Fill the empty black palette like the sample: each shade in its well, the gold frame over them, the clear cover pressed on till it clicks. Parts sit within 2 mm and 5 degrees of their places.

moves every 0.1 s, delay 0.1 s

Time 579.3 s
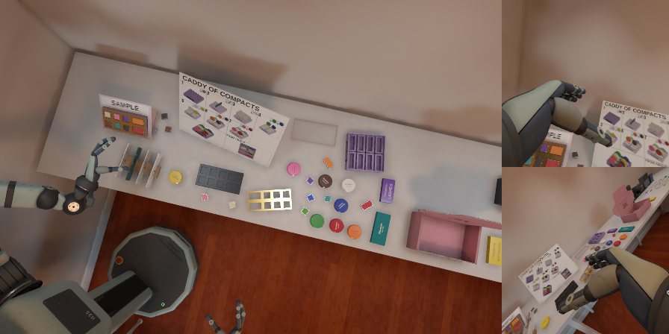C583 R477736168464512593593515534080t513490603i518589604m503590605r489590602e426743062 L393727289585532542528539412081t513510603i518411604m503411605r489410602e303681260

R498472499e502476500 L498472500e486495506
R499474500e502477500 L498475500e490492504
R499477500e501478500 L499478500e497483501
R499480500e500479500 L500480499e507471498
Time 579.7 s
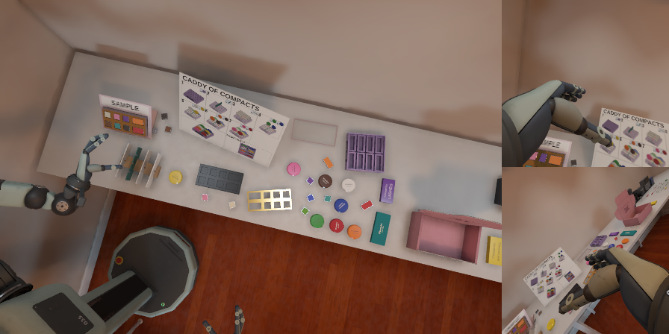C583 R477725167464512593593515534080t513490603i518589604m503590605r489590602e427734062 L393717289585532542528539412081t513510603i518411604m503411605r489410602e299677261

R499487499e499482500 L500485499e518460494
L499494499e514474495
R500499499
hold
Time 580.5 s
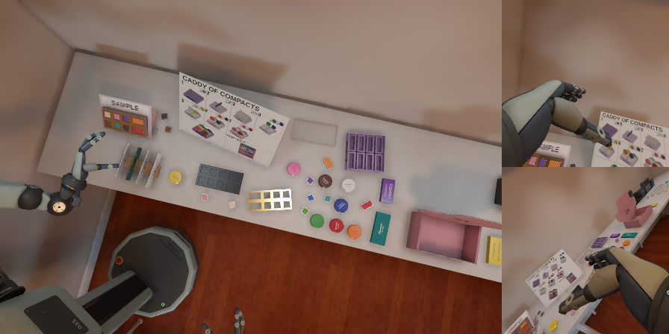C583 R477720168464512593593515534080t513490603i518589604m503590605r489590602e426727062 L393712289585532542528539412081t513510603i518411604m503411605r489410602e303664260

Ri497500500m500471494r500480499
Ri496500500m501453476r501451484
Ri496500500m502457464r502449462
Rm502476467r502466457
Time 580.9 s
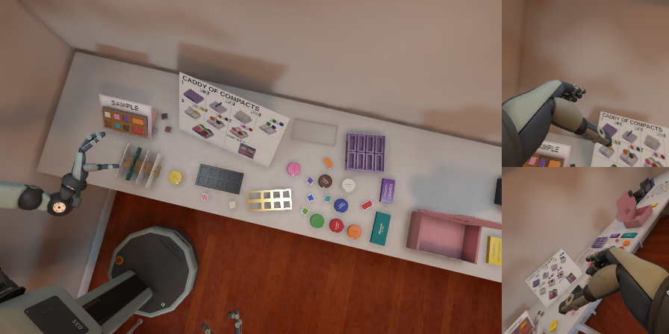C583 R477720167464512593593515534068t513490603i515589604m503551592r490555596e426727062 L393712289585532542528539412081t513510603i518411604m503411605r489410602e303664260

Rm501492481
Rm500498492
Rm500499495r500500495
L496499501
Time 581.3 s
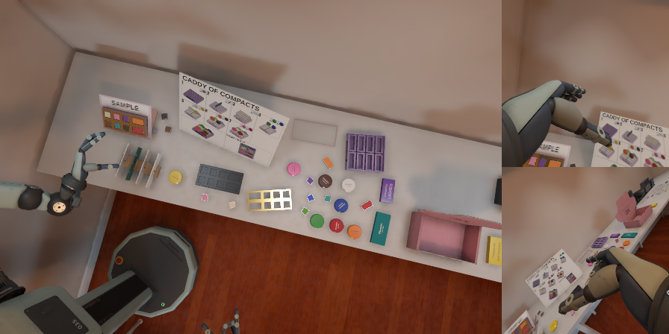C583 R477720167464512593593515534060t513489603i513588604m505536565r491533558e426727062 L393712289585532542528539412081t513510603i518411604m503411605r489410602e303664260

Rm500500498r500501498 L490497507500498500500
L482495515500496500500
L473497523500494500500
L469498527500493499500
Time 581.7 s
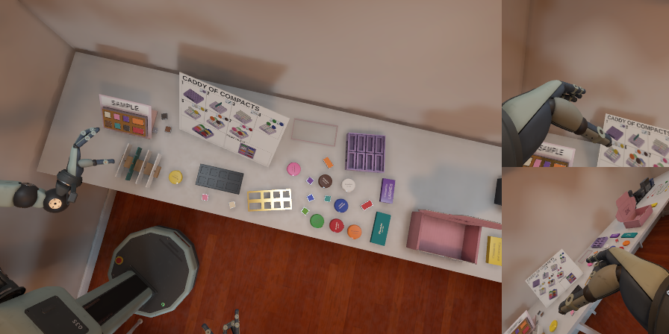C583 R477720167464512593593515534060t513489603i513588604m505536563r491534556e426727062 L387711295583532546532539414081t513510603i518411604m503411605r489410602e299662257

L470500526500493500500
L475503521500494500500
L482504515500495500500
L488502510
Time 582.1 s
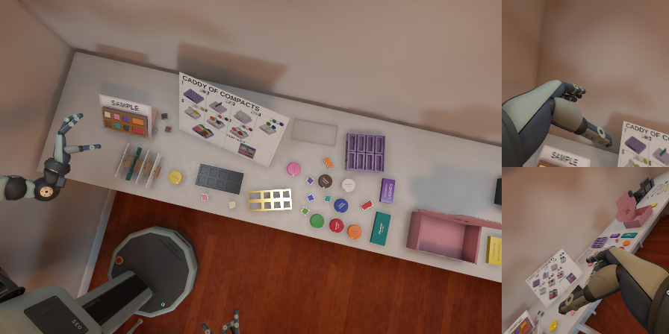C583 R477720167464512593593515534060t513489603i513588604m505536563r491534556e426727062 L377711304579532552539539417081t513510603i518411604m503411605r489410602e301654252

hold
R498499499
hold
hold
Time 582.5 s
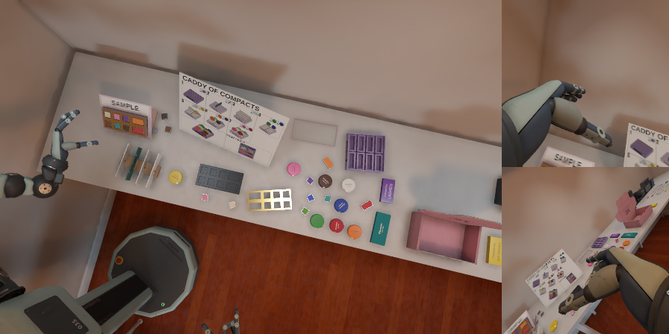C583 R477720167464512593593515534060t513489603i513588604m505536563r491534556e426727062 L375712306578532553540539417081t513510603i518411604m503411605r489410602e303653251

hold
hold
L498500499
L497500499
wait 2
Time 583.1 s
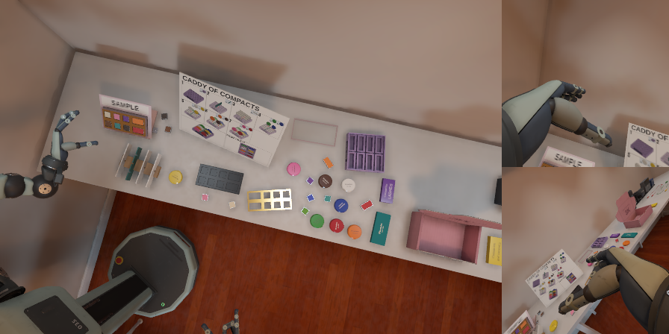C583 R477720167464512593593515534060t513489603i513588604m505536563r491534556e426727062 L375712306578532553540539417081t513510603i518411604m503411605r489410602e304652251

hold
hold
B504500505
B512499517
B523499531
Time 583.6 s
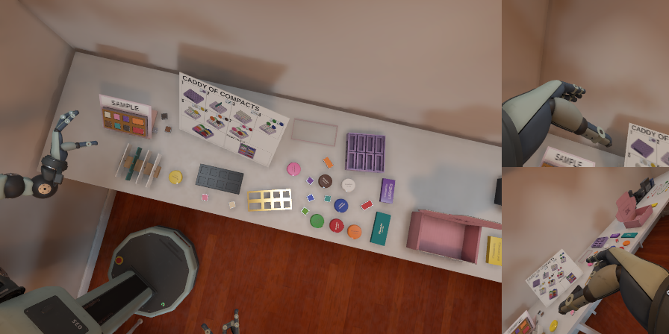C583 R477720168464512592593515534060t513489603i513588604m505536563r491534556e427727063 L374712306578532554541539417081t513510603i518411604m503411605r489410602e304652251

B533499545
B542500557
B548500566
B553500572
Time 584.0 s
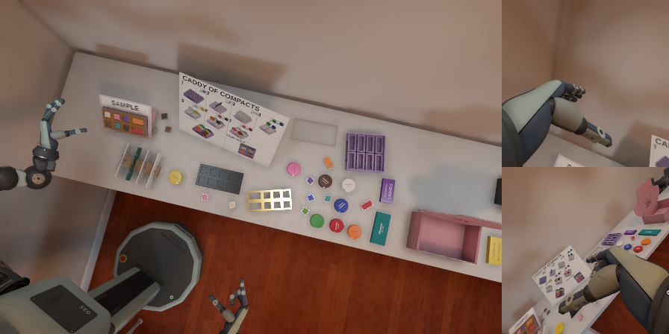C583 R482720193453512587588515546060t513489603i513588604m505536563r491534556e446727083 L363712318571532563551539423081t513510603i518411604m503411605r489410602e300652255

B554501573
B553501572
L497499499 B549500567
B543500560
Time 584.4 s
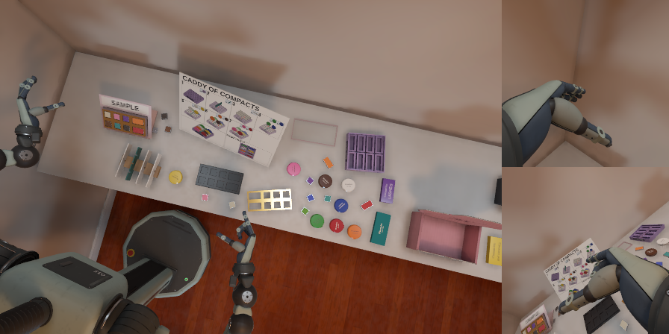C583 R484721240435512575576515563060t513489603i513588604m505536563r491534556e472727124 L341712336555533577566539436081t513510603i518411604m503411605r489410602e293652260

B536500549
B526500535
B515499521
hold
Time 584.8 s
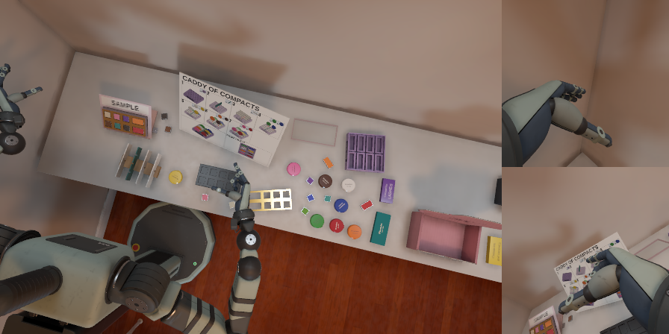C583 R479721272424512564565515574060t513489603i513588604m505536563r491534556e484727154 L323712346543533584575539446081t513510603i518411604m503411605r489410602e287652262

L498498495501499500500
hold
L499501500500500500500
hold
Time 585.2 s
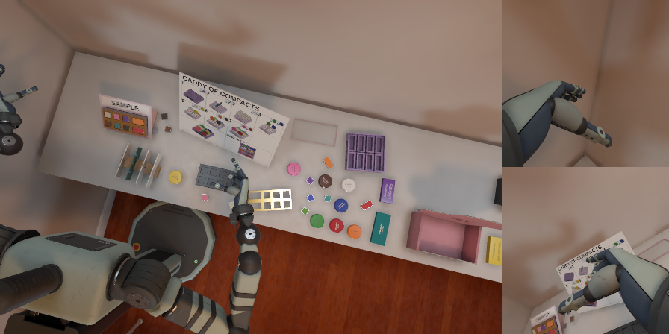C583 R478720273424512563565514575060t513489603i513588604m505536563r491534556e485727157 L321711344541532585576539448081t513510603i518411604m503411605r489410602e286652262

hold
hold
hold
hold
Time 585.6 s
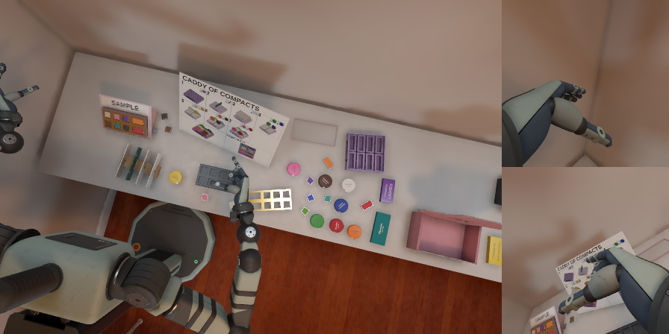C583 R478720275424512563565515575060t513489603i513588604m505536563r491534556e486727158 L322712346542532585576539448081t513510603i518411604m503411605r489410602e286653263

hold
R506505499498504499500t500502501i500499500
R514512499496508498500t500508502i500492502m500500499r500500499
R522518498494512497500t500501500i500499500
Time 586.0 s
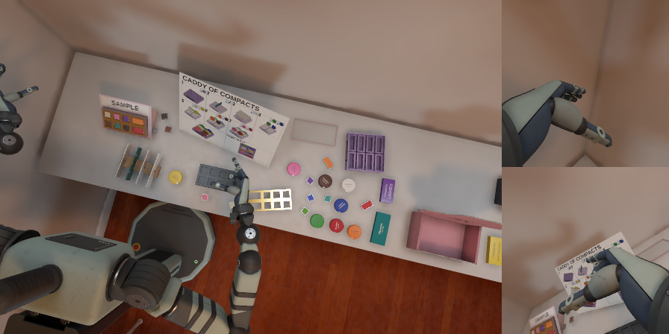C583 R480722274426514566568515572058t513490603i513586605m505536563r491534556e485727157 L321712346542532585576539448081t513510603i518411604m503411605r489410602e286653263

R527522498492514496500t500503501i500499500
R530524497491516496500t500502500i500502499
R531525498491517495500i500500499m500500501
R531525498491517495500t500504500i500501499r500500501
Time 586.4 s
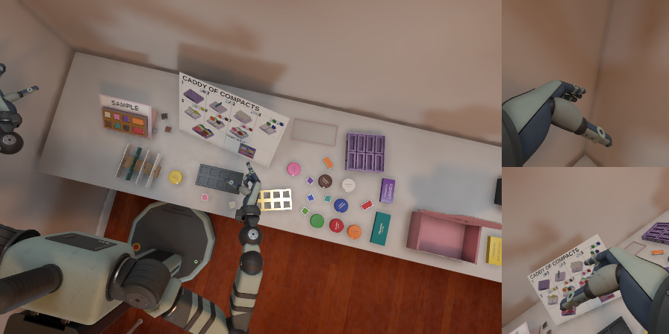C583 R491731274440525576580519557051t513494605i513579607m505536562r491534555e485726156 L321712345542532585576539448081t513510603i518411604m503411605r489410602e286653263

R530525499491517495500t500504500i500502499
R530525499491517496500t500505500i500503498
R530525498491517496500t500504500i500508498
R531525498491517495500t500504500e508498510
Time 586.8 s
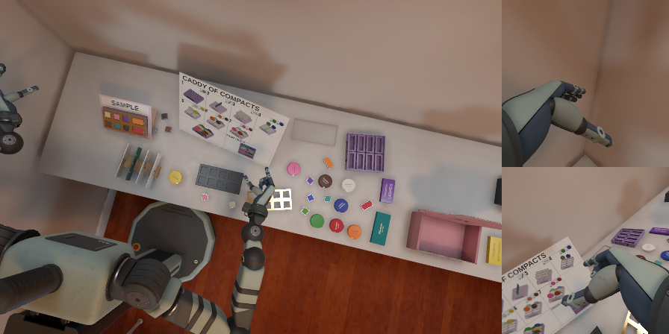C583 R505742274463539584593519532044t513499605i513577607m505536563r491534556e486724157 L321712346542532585576539448081t513510603i518411604m503411605r489410602e286653263

R530525499491516495500t500504500
R530525499491517496500
R530525499491517496500t500503500
R530526500491517496500t500503500
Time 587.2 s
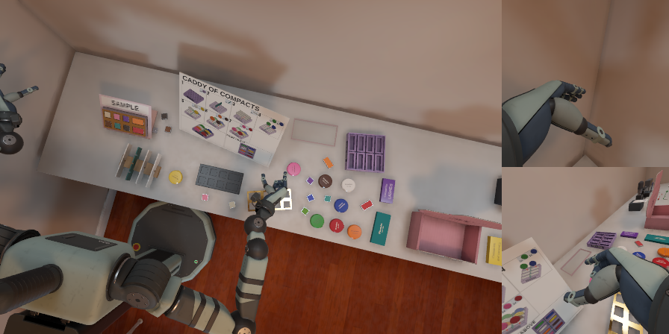C583 R520754274487552584599515506043t513504605i513583606m505536563r491534556e490722162 L321712345542532585576539448081t513510603i518411604m503411605r489410602e286653263

R529527500491517497500t500505500
R528527500491517498500t500503500
R527527500491516498500
R526524499491515498500t500502500
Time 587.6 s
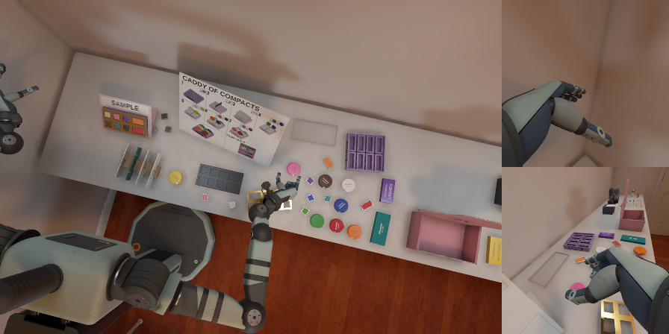C583 R533766274509563577597510480039t513508605i513583606m505536563r491534556e498714174 L322712346542532585576539448081t513510603i518411604m503411605r489410602e286653263

R523520498492514499500
R520518499493513500500
R520523500493514502500
R522528500492516502500t500501500
